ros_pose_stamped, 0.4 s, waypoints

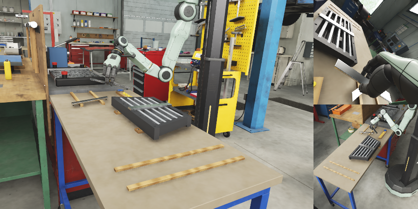R 494 260 118, 17 10 -98, 8 99 11, 23, tips 19 32 149, 31 74 150, 8 75 150, -13 51 68. Base. Camera 206 1646 398, 1 -96 -28, -100 -3 5
pose: {position: {x: 0.4943, y: 0.2599, z: 0.1182}, orientation: {x: 0.043, y: 0.994, z: 0.052, w: 0.083}}
gripper: {position: 0.0233}
thumb: {thumb_x: 0.0195, thumb_y: 0.0322, thumb_z: 0.1486}
index: {index_x: 0.0307, index_y: 0.0741, index_z: 0.1502}
middle: {middle_x: 0.0081, middle_y: 0.0751, middle_z: 0.1499}
ring: {ring_x: -0.0133, ring_y: 0.0508, ring_z: 0.0680}
base: {forward: 0.0000, left: 0.0000, turn_left: 0.000}

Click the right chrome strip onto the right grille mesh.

pose: {position: {x: 0.3873, y: 0.3226, z: 0.1155}, orientation: {x: -0.038, y: 0.998, z: 0.030, w: 0.031}}
gripper: {position: 0.0087}
thumb: {thumb_x: 0.0210, thumb_y: 0.0482, thumb_z: 0.1446}
index: {index_x: 0.0299, index_y: 0.0653, index_z: 0.1480}
middle: {middle_x: 0.0079, middle_y: 0.0682, middle_z: 0.1473}
ring: {ring_x: -0.0133, ring_y: 0.0505, ring_z: 0.0687}
